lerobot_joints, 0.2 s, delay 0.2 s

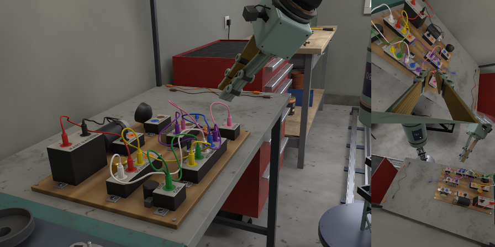R joints -35 46 111 -66 45 98, 750 237 180, 37 -52 -77, -20 -85 48, 22. Torso joints 260. Base. Camera 1008 1031 397, -17 -92 -34, -98 20 -5
{"j1.pos": -34.8, "j2.pos": 46.0, "j3.pos": 111.1, "j4.pos": -65.7, "j5.pos": 44.6, "j6.pos": 98.0, "grip.pos": 12, "t1.pos": 259.9, "forward.pos": 0.0, "left.pos": 0.0, "turn_left.pos": 0.0}

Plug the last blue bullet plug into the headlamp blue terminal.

{"j1.pos": -32.0, "j2.pos": 48.6, "j3.pos": 108.0, "j4.pos": -61.3, "j5.pos": 52.2, "j6.pos": 70.4, "grip.pos": 12, "t1.pos": 259.9, "forward.pos": 0.0, "left.pos": -0.1, "turn_left.pos": 0.0}
